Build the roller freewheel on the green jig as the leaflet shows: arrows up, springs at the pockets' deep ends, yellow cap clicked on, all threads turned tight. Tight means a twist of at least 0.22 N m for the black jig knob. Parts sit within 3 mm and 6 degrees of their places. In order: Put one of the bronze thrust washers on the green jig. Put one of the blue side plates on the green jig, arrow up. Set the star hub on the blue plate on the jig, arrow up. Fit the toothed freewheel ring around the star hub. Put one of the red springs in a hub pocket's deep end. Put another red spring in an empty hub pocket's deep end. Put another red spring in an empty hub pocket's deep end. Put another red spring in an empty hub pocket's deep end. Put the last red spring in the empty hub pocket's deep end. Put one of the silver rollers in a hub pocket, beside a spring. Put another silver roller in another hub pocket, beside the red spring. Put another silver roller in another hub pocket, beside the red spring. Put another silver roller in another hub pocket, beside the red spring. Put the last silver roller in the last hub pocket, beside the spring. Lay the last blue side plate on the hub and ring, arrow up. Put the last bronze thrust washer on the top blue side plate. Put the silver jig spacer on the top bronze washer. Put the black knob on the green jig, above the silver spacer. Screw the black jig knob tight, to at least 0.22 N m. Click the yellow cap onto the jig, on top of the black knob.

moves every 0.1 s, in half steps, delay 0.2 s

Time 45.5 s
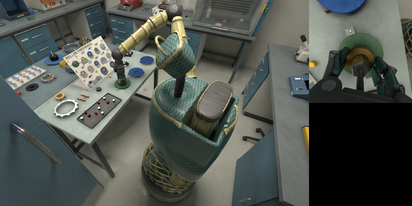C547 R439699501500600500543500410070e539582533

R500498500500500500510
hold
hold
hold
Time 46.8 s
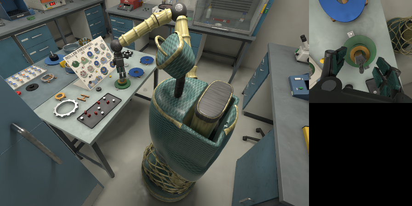C547 R441681505503599490536490407080e552582536

R541462585473518491460e561546541
R544476588473518491500e556550541
R545488590474518493500e553552540
R544496593474518495500e550554537
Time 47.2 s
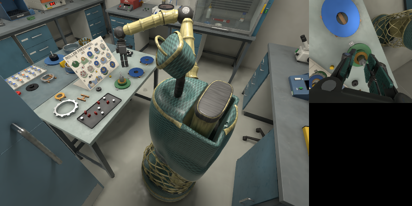C547 R449669521506595470522469407019e565592545

R544506593474516495500e545556534
R543514591474516495500e542558533
R541524587475518497500
R540536583474518499500
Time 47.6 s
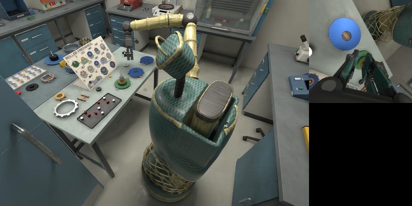C547 R458669538505588453511453412020e574601551

R536550574474518499500
R531564565474518499500
R523576549477514500500
R516582532479512501500e511562524
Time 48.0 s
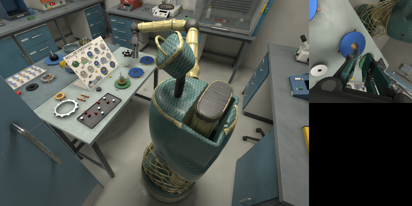C547 R466676557498577436498436423020e581614557

R509574518484510502500
R504562509490508502500
R501546504494506500500
R499528498496504501500
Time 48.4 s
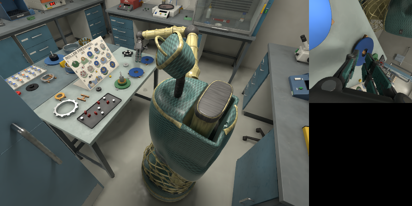C547 R470693565491565425492424435020e584627562

R499512498
hold
R499500498
hold
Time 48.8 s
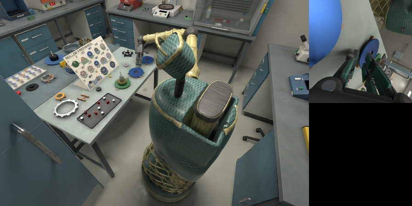C547 R471701566488563423491422438020e584630564

hold
hold
R499496498
hold
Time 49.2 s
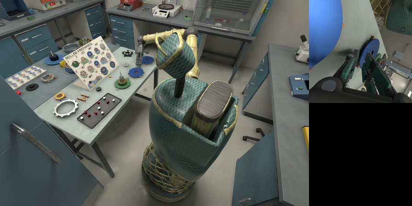C547 R471701566488563423491422438020e584630564

hold
hold
R495510487
R493520475
R492522469
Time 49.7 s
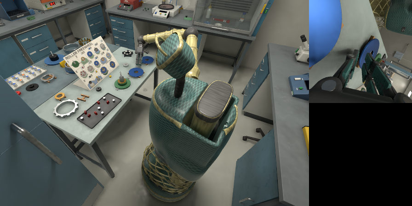C547 R471701565488563423491422438020e584630564

R493516471
R496508472
R496500478
R497498486
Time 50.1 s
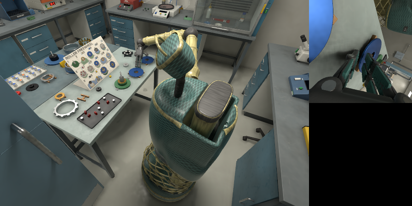C547 R469705560488563423491422438020e583630564

hold
hold
R500498500500500500481
hold
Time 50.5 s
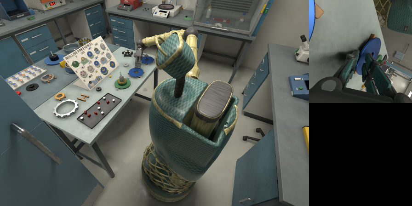C547 R469705557488563423491422438020e584630564

hold
R499500498
hold
hold
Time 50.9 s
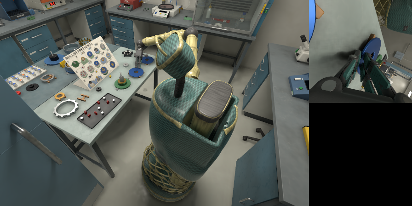C547 R469705557488563423491422438011e584630564

hold
R500490500496500501500
R501480502488500502500
R501468502478500504500
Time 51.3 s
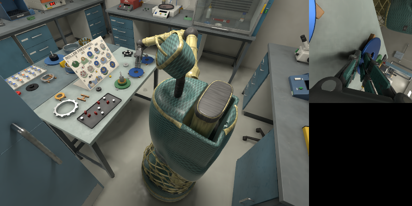C547 R469705557488562422491422439011e584630564

R501458502472500504500
R500448500476500505500e504516505
R499438498482500503500
R499426496488498502500
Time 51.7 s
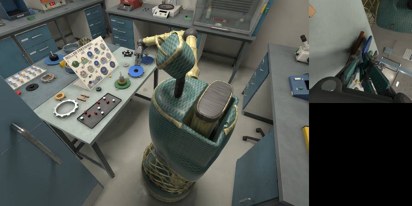C547 R469697558486547413492412453007e583633564

R495418491492496501500
R486410480490494502500
R475408467486492503500
R462418450484490502500
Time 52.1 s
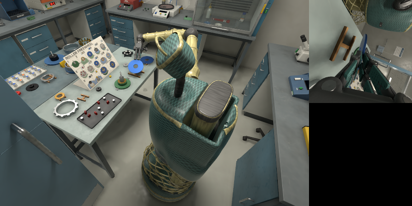C547 R467678556488539409495408461006e583630564

R451434437481490501500
R440454426481492501500
R436472422481492501500e439494502
R434486420481492501500e430500503
